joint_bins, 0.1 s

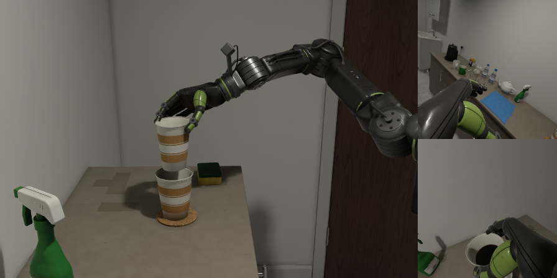R joints 45 124 -41 116 66 -41 122, 408 -575 240, 79 13 -60, 19 -98 4, 69, tips 15 6 125, 21 90 126, 4 90 126, -13 102 121, -28 99 105. L joints 110 46 -41 134 -96 90 -55, 324 57 378, 26 -81 -52, -96 -25 -10, 96, tips 15 12 123, 21 -106 124, 4 -106 125, -13 -107 122, -28 -104 102. Torso joints 255. Camera 1075 215 556, -66 -67 -32, -71 70 -1

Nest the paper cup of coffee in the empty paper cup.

128 128 128 128 128 128 128 143 128 128 128 128 128 128 128 128 128 128 128 128 128 128 128 128 128 128 128 128 128 128 255 128 128 128 128 128 128 128 128 128 128 128 128 128 128 128 128
